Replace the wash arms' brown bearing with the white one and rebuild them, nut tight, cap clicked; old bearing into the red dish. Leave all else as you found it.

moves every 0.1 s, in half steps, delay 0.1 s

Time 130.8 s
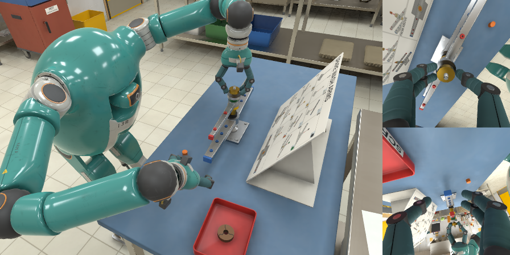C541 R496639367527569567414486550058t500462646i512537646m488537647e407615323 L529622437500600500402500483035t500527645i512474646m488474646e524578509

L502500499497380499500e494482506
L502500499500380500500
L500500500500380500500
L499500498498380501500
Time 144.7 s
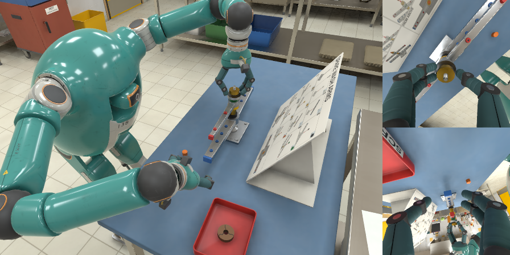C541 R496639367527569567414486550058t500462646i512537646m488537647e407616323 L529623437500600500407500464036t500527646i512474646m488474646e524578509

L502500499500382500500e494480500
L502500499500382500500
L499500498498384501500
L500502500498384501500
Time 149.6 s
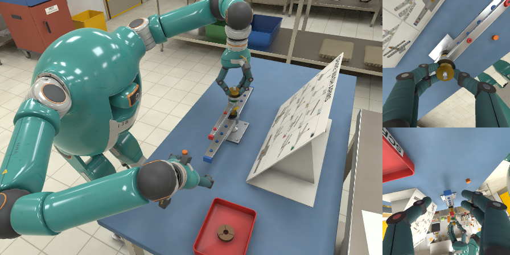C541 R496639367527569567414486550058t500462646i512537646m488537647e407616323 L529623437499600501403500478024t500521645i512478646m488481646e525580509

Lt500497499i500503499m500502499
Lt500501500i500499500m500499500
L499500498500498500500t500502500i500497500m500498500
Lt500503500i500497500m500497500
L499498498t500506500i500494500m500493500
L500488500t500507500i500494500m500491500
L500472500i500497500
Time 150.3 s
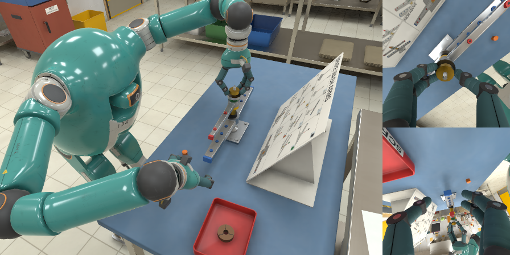C541 R496639367527569567414486550058t500462646i512537646m488537647e407616323 L529623437499600501403500477034t500526645i512473647m488476646e525579509

L497452499
L490444495500494500500m500499500e486460490
L473458488500470500500e482452489
L456478480500442500500e482456489
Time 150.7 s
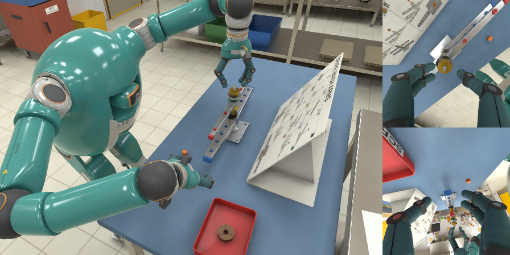C541 R496639367527569567414486550058t500462646i512537646m488537647e407616323 L526612436499600500405500468041t500529645i512471647m488471646e522572507

L438498471500418500500e477452482
L423504463500402500500e476452476
L416510462498394501500e478462471
L418512461498392501500
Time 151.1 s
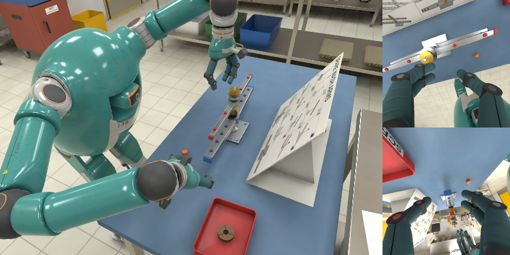C541 R496639367527569567414486550058t500462646i512537646m488537647e407616323 L511613429499600500447500415041t500529645i512471647m488471646e517562502

L427518462498392501500
L436526464498392501500
L441544460498398501500
L446560456500406500500
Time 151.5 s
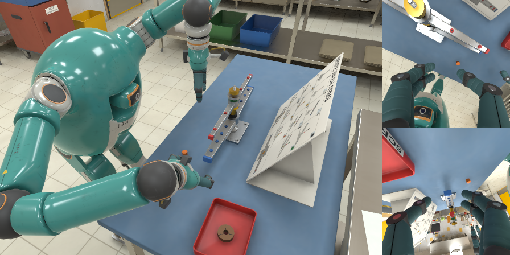C541 R496639367527569567414486550058t500462646i512537646m488537647e407616323 L496619420500600500522500403041t500529645i512471647m488471646e513558493

L459576456500412500500
L472586458498416501500
L482592462498418501500
L485590467500422500500
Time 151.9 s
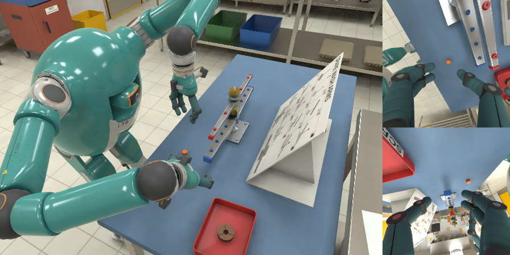C541 R496639367527569567414486550058t500462646i512537646m488537647e407616323 L490634412500600500571500429041t500529645i512471647m488471646e510560480

L490588476499450498500
L494582487
L498564494498498501500
L502540499e504514492
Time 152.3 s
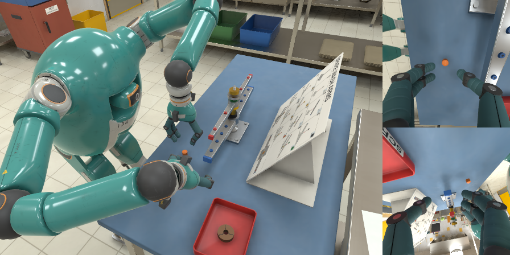C541 R496639367527569567414486550058t500462646i512537646m488537647e407616323 L487654408500600501588500453041t500529645i512471647m488471646e510567472

L500518500
hold
hold
hold
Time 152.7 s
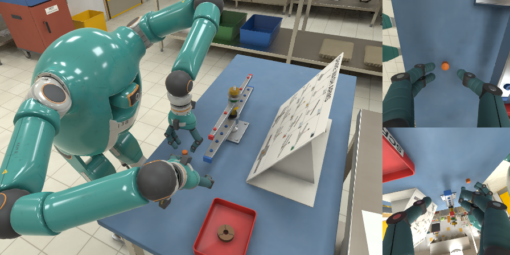C541 R496639367527569567414486550058t500462646i512537646m488537647e407616323 L487656408500600500588500453041t500529645i512471647m488471646e510567472

L502508499t500497500i500504500m500503500
L502518499t500496500i500505500m500504500
L501526502i500505500m500504500
L501526502t500496500i500504500m500504500
L500524500m500502500
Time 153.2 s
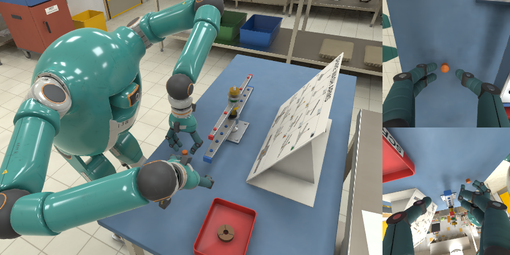C541 R496639367527569567414486550058t500462646i512537646m488537647e407616323 L488660408500600500588500453034t500526645i512476647m488475646e511570471

L500518500t500490497i500508497m500507498
L500510500t500498500i500502500m500501500
Lt500493498i500506499m500506499
Lt500504502i500497502m500498502
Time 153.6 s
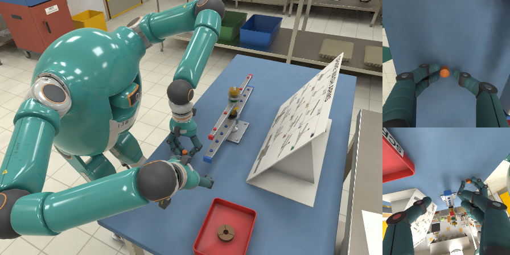C541 R496639367527569567414486550058t500462646i512537646m488537647e407616323 L488663408500600500588500453023t500520644i512481646m488479645e511571470

Li500496501m500498501
Lt500500502i500502501m500501501
Lt500496501m500504501
Lt500495500
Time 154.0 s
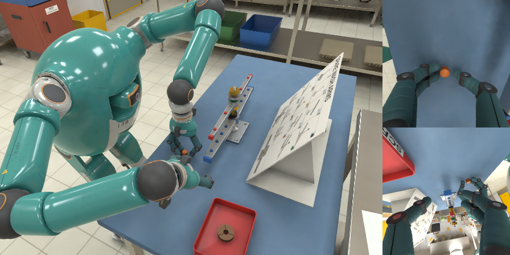C541 R496639367527569567414486550058t500462646i512537646m488537647e407616323 L488663408500600500588500453024t500521646i512481646m488480646e511571470

Lt500494500i500505500m500505500
Lt500494500i500505500m500506500
Lt500495500i500505500m500506500
Li500502500m500505500
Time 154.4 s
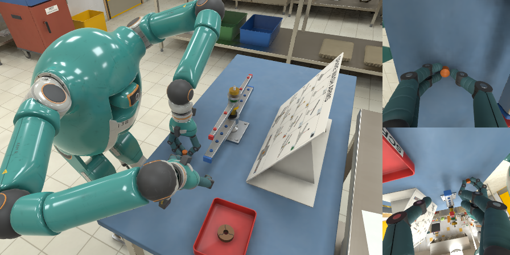C541 R496639367527569567414486550058t500462646i512537646m488537647e407616323 L488663408500600500588500453011t500514646i512486647m488486647e511571470

L500502500t500500499i500500499m500506500
Lt500495498i500504499m500503499
Lt500488495i500509497m500507497
Lt500482492i500513495m500511495
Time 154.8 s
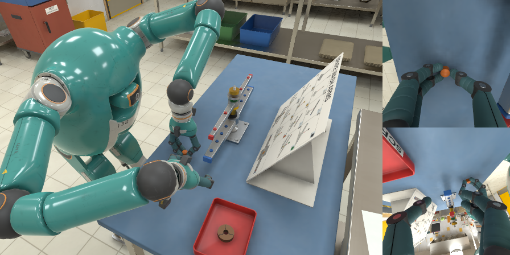C541 R496639367527569567414486550058t500462646i512537646m488537647e407616323 L487663408500600500588500453008t500513645i512487647m488489647e511571470

Lt500482491i500514494m500512494
Lt500484492i500515494
hold
L500498500m500511495
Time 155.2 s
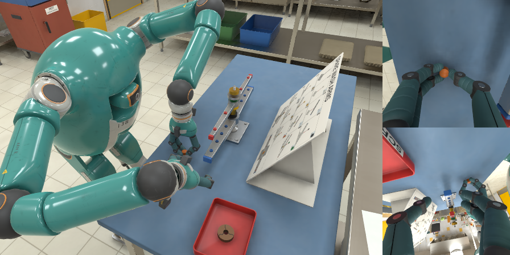C541 R496639367527569567414486550058t500462646i512537646m488537647e407616323 L487663408500600500588500453006t500511645i512487646m488489646e511571470

L500488500
L500474500
L500452500
L500432500
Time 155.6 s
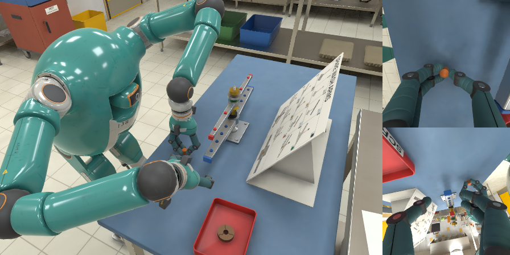C541 R496639367527569567414486550058t500462646i512537646m488537647e407616323 L488659408500600500588500453006t500511645i512487646m488489646e511568471

L504412505
L509402514
L518400524
L524402530e495460552
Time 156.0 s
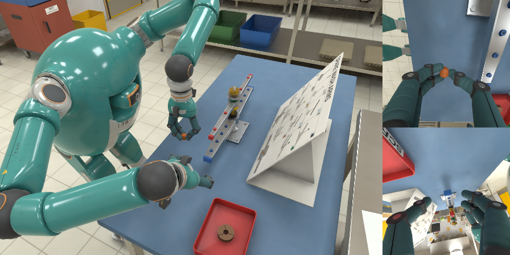C541 R496639367527569567414486550058t500462646i512537646m488537647e407616323 L490637411500600500588500453006t500511645i512487646m488489646e510559480

L530406535e494462554
L533408538e495466556
L542418541
L552430544
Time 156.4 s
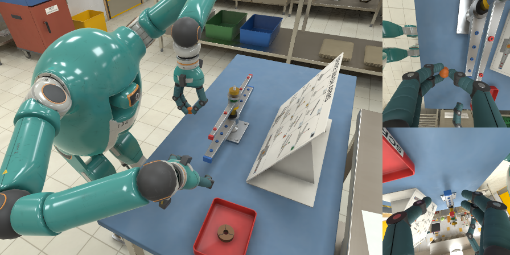C541 R496639367527569567414486550058t500462646i512537646m488537647e407615323 L496620418500600499588500453006t500511645i512487646m488489646e509552492

L565450545
L575468543
L580490542
L580504540
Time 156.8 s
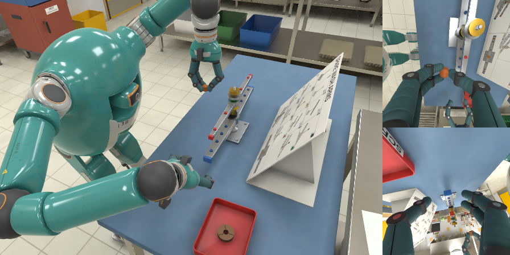C541 R496639367527569567414486550058t500462646i512537646m488537647e407616323 L511610427500600500588500453006t500511645i512487646m488489646e512554503

L579510536
L574510533
L557508526
L537506518
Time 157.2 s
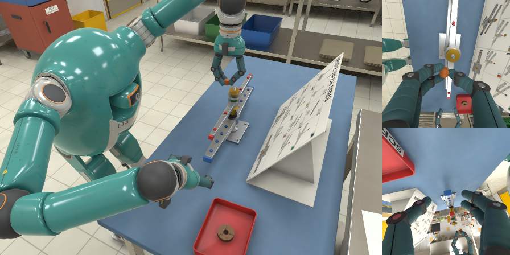C541 R496639367527569567414486550058t500462646i512537646m488537647e407616323 L528612435499600500588500453006t500511645i512488646m488489646e515558508

L519502508e498498507
hold
hold
hold
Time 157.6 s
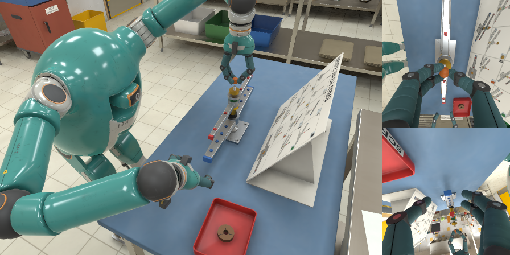C541 R496639367527569567414486550058t500462646i512537646m488537647e407616323 L530613437500600500588500453006t500511645i512488646m488489646e515558509

hold
L499506498504500499500
L499510498506500498500
L499512498506500500500
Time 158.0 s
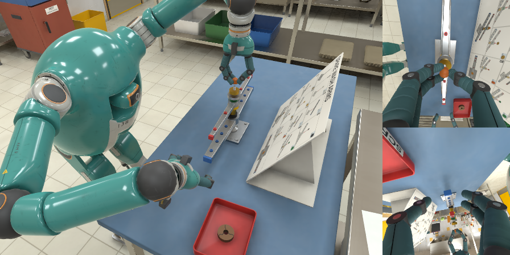C541 R496639367527569567414486550058t500462646i512537646m488537647e407616323 L530614436501600503588501453006t500511645i512488646m488489646e515558508

L499512498506500500500
L499512498506500500500
L499510498
L500510500
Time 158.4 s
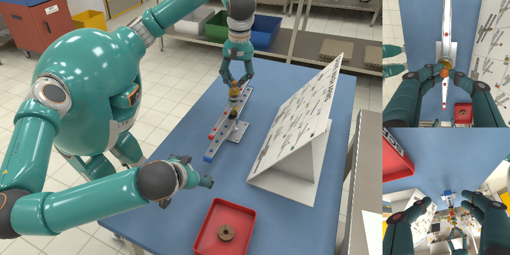C541 R496639367527569567414486550058t500462646i512537646m488537647e407616323 L530616436500600506588502453006t500511645i512488646m488489646e515558505

L500514500
L500514500
L500512500
L500512500
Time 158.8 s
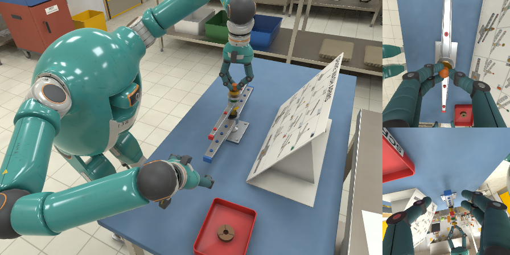C541 R496639367527569567414486550058t500462646i512537646m488537647e407616323 L530618436501600506588502453006t500511645i512488646m488489646e516559506

L500514500
hold
hold
L499504498
L499498498
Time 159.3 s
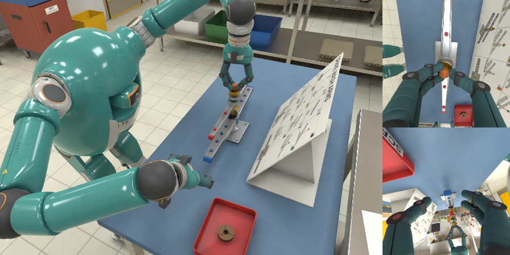C541 R496639367527569567414486550058t500462646i512537646m488537647e407616323 L530618436500600506588502453005t500511645i512488646m488489645e516559506

L499496498
L499492498
Lt500485494i500515494m500511496
hold
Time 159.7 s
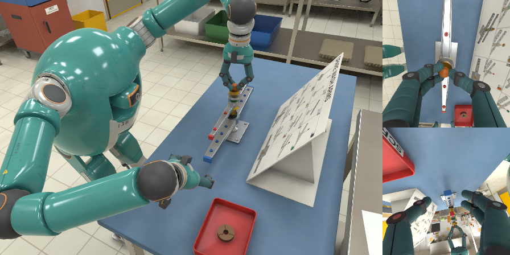C541 R496639367527569567414486550058t500462646i512537646m488537647e407616323 L530618436500600506588503453006t500511645i512487647m488489646e516559505

hold
L500500500500500500500
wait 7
L500496500t500490495i500511495m500508496
L499494498500498500500t500497499i500503499m500503499
Lt500501500i500499500m500499500
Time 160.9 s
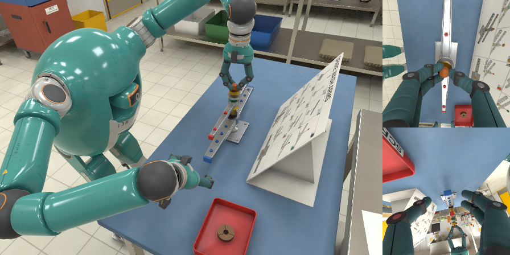C541 R496639367527569567414486550058t500462646i512537646m488537647e407616323 L530618436500600506588503453007t500512645i512487647m488488646e516559505

Lt500502500i500498500m500498500
Lt500503500i500497500m500497500
L500496500t500505499i500497499m500496499
L500490500t500513500i500488499m500487500
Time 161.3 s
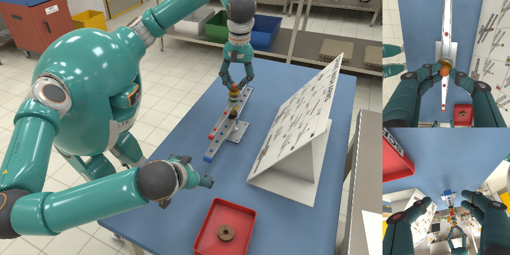C541 R496639367527569567414486550058t500462646i512537646m488537647e407616323 L530617436500600506589502454014t500515646i512483647m488485647e515559505

L500482500t500519500i500480499m500482500
L498470501i500485500
L499458503i500492500
L495444512i500499500
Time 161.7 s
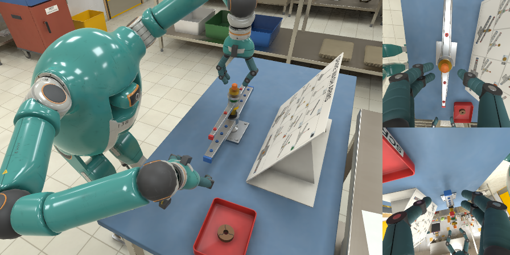C541 R496639367527569567414486550058t500462646i512537646m488537647e407616323 L530609436500600506589503454049t500534646i512467646m488468647e514557505

L492438528
L485448551
L480466569
L477476579
